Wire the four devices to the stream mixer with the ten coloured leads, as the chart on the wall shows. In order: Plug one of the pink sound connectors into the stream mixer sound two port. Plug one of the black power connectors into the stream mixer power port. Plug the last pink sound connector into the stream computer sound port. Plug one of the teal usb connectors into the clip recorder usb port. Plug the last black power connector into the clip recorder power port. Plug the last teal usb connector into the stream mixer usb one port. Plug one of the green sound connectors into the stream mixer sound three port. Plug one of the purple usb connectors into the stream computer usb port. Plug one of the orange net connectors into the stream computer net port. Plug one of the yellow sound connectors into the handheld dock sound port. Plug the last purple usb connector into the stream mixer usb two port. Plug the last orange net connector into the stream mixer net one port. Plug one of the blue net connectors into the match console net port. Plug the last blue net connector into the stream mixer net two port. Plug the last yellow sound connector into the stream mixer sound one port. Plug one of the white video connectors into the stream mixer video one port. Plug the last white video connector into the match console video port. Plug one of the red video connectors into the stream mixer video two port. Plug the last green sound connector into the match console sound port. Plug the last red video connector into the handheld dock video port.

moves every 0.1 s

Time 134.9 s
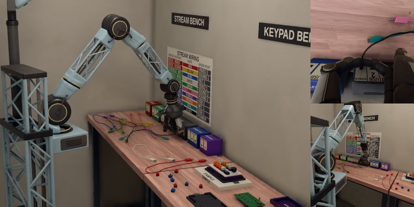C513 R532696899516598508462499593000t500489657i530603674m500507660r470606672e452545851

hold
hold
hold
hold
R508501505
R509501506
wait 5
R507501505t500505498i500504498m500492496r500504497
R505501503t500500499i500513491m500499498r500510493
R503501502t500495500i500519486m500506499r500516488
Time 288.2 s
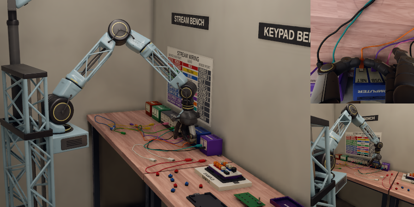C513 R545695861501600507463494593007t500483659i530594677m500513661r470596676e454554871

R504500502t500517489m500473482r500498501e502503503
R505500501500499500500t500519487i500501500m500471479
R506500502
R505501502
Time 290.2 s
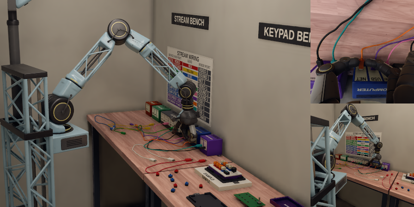C513 R546695862505600507462495592013t500481657i530625657m500517660r470625657e453553871

R497501499501500497500
R497500499501500497500
R497500499501500497500
R497501500500500497500
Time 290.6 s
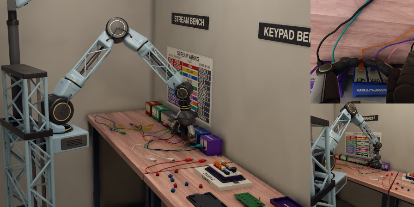C513 R544695862509599508462496592013t500481658i530625657m500517660r470625657e451551870

R498501500500500496500
R497501500500500496500
R497501500501500497500
R498501500501500497500
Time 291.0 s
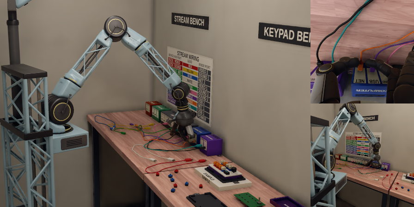C513 R543696862514599508461498592013t500481658i530625657m500517660r470625657e450549869

hold
hold
hold
R500500500t500504500m500497500
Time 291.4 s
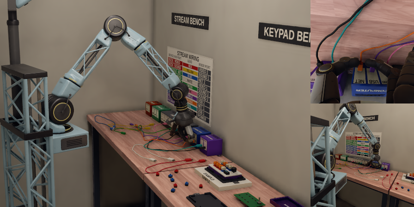C513 R543696862515598509461498592013t500481658i530625657m500517660r470625657e449548868

Rt500505500m500496500
Rm500496500
Rt500504500m500496500
Rt500503500m500496500
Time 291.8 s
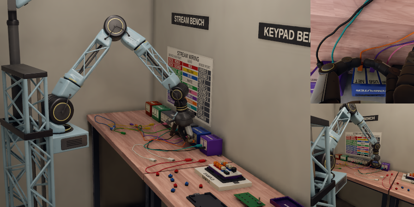C513 R543696862515598509461498592003t500486658i530625657m500513660r470625657e449548868

Rt500503500m500496500
Rt500504500m500495500
Rt500504500m500495500
R501500501t500504500m500495500
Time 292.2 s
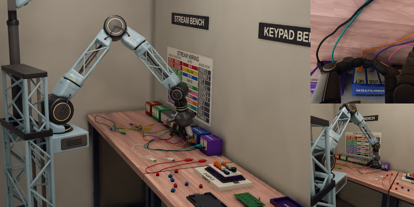C513 R543696862515598509461498592000t500489658i530625657m500509661r470625657e449548868

R503500501t500504500m500495500
R504500502t500505499m500494499
R505500503t500505499
R506500503t500505499
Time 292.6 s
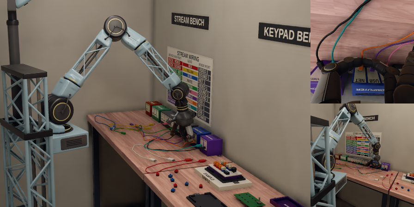C513 R544696862515598509462498592000t500490659i530625657m500508662r470625657e450548868

R508501504t500502498i500499500m500495497r500499501
R509501505i500498501m500496497r500498502
R510501505t500501498i500498502m500497497
R510501505t500503498i500496504m500494496r500497503
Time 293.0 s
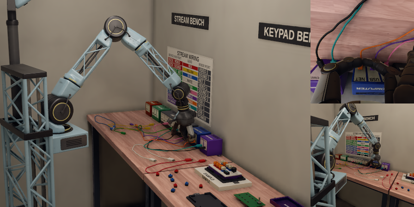C513 R545696862515598509462498592000t500490658i530623658m500508661r470624658e450549868

Rt500505497i500492506m500491494r500493506
Rt500504498i500493506m500492495r500491507
Rt500503498i500492506r500491507
Ri500492506m500493496r500492506
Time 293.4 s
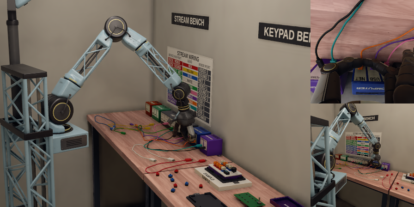C513 R546696862515598509462498593000t500490656i530614666m500508660r470614666e450549869

Rt500502499i500492506r500492505
Ri500492505m500494496r500493505
Rt500502499i500495503r500494504
Rt500502499i500498501m500495497r500495503
